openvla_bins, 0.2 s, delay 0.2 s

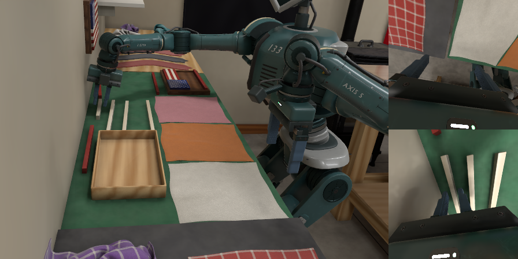R -327 -97 1310, -26 89 38, 95 17 26, 24. L 182 46 780, -8 90 43, -16 -44 88, 110. Base. Camera 535, 8 -90 -43

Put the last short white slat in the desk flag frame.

127 131 130 128 128 128 55 128 128 128 128 128 128 255 128 128 128
